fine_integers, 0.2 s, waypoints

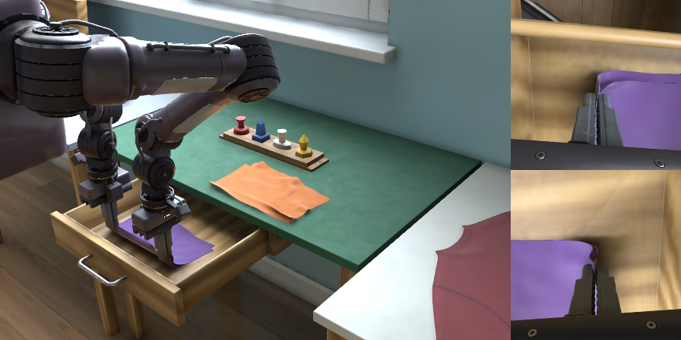R 321 -62 677, 0 0 -100, -100 0 0, 2. L 321 130 678, 0 0 -100, 100 0 0, 2. Base. Camera -292 -917 1430, 64 60 -47, 67 -74 -4
32111,-6197,67719,22206,-22149,-18,240,32129,13036,67777,22206,22202,52,217,0,0,0

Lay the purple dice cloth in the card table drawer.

30577,-6178,66270,22211,-22138,-29,3440,30594,13053,66323,22214,22192,38,3417,-1,-3,1
